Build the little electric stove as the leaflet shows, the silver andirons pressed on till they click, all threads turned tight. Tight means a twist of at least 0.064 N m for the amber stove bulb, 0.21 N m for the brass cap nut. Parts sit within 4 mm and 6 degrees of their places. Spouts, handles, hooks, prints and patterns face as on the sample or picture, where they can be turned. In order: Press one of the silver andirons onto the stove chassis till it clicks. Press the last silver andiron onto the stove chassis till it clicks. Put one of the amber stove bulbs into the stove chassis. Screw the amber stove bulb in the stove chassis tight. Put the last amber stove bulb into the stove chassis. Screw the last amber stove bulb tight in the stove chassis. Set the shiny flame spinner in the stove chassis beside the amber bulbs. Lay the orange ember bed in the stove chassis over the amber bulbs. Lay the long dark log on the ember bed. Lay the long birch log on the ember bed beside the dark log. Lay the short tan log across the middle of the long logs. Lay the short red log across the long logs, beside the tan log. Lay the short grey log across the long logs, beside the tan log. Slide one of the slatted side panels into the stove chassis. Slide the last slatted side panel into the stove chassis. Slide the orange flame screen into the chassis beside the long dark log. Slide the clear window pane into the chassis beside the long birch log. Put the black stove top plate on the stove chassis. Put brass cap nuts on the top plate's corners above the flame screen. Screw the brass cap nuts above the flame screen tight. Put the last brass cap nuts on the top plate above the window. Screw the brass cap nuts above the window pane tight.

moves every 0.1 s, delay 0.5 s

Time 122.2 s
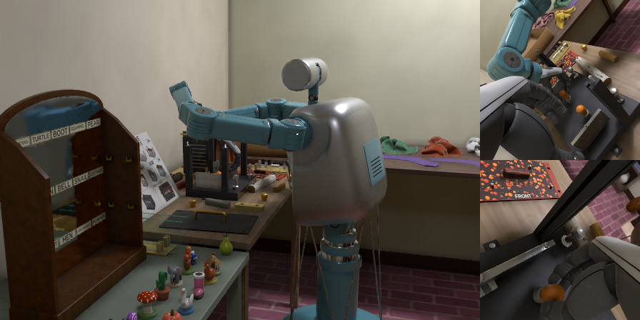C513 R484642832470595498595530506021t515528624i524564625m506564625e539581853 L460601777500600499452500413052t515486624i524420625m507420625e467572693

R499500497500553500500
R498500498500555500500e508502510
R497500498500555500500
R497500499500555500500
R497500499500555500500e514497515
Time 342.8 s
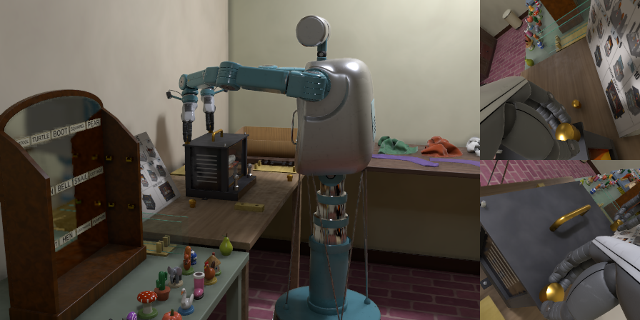C513 R465602861503598521489521403022t515528624i524565625m506565625e532546890 L445602794499598521494479598022t516472624i524435625m506434625e489537754

R500500503500554500500 L498500502500553499500
R500501503500555500500 L498500502501554500500e500502470
R500501502500556501500 L499500502501555500500
R501501502500557500500e486487479 L499500502500555500500
R501500502500556500500t501510497i499495498m499494498 L499500502500555500500
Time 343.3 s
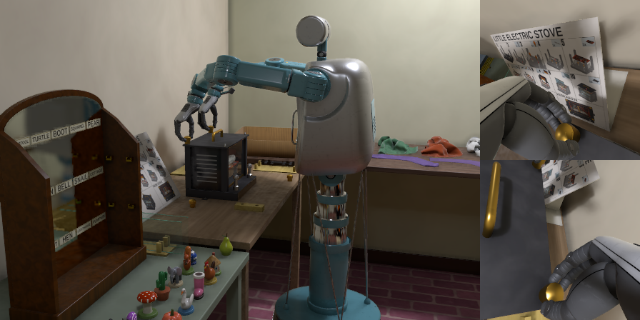C513 R465602861519598510413521455022t515528624i524565625m507565625e540537900 L445602794516598512578480559021t515472625i524436625m507435625e488531738

R501500502500555500500t501508497 L499500501501555499500e500513487
R502500502500554500500t501508498i500496499 L500500501501554499500
R502500501500554500500t501510498 L500500501500553500500
R502500500500554500500t501510498m500496499e484505472 L500500501500553500500
R501500500500554500500t501511497i499496499 L500500501500554499500
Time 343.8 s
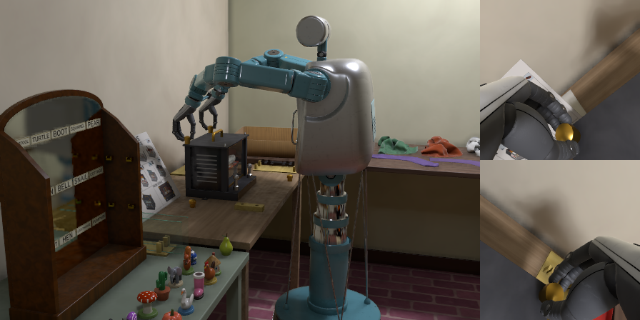C513 R465602861518598490414521547022t515528624i524565625m507564625e537529894 L445602794519598492592479468021t515472624i524436625m507435625e488533724

R501501500500553499500t501512496i499495498m500495498 L500500501500554499500
R501501500500544499500t502512497 L500500501500545499500
R501500500500531500500t501510498i499496499m500496499 L500500501500531499500t498489497m500504498
R500500500500509500500t500504499i500499500m500499500 L500500501500508499500t499496499i499502499m500502499
R499500501500487500500t500499500i500501500m500501500 L499500501500487499500t500501500i500499500m500499500e500496492
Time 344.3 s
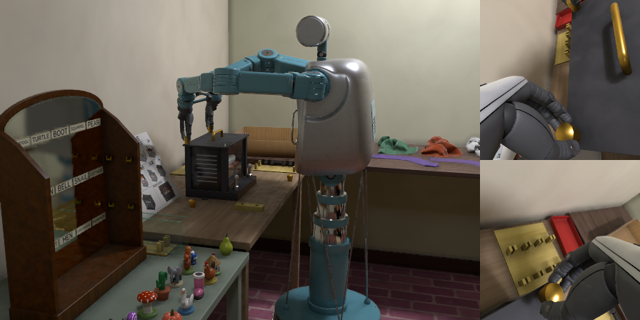C513 R466602862501598479491521597022t516527624i524564625m506563625e529530881 L446602794504598479526479406021t516472624i524436625m507435625e487541722

R498500501500466500500i500501500m500501500e508487515 L497500501500466500500t500501500
R497500501500452501500t500498500i500502500m500502500 L497500501500451499500t500502500i500498500m500498500
R498500500500446500500t500498500i500503500m500503500 L498500500500446499500t500502500i500498500m500497500
R499500500500446500500t500496500i500505500m500506500e515490527 L499500500500446500500t500504500i500495500m500495500e503481485
R498500500500447500500 L499500500500446500500t499504500
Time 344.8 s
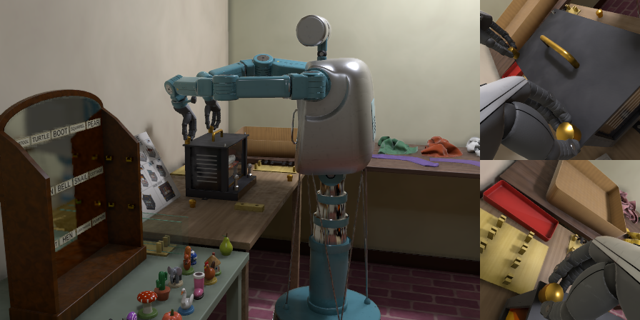C513 R466602862489598482551521583022t515527624i524564625m506564625e524535872 L446602794492598481464479409022t517472624i525435625m507435625e486546732

R498500499499447500500t500499500i500503500 L499500500501446500500t499502500i499497500
R498500498499446500500e517499525 L499500499501445500500e502481506
R499500499500445500500 L499500499501444500500t499500500
R499500499500444500500 L499499498501444500500
R500500498500444500500e513510519 L499500498500444500500e500491525
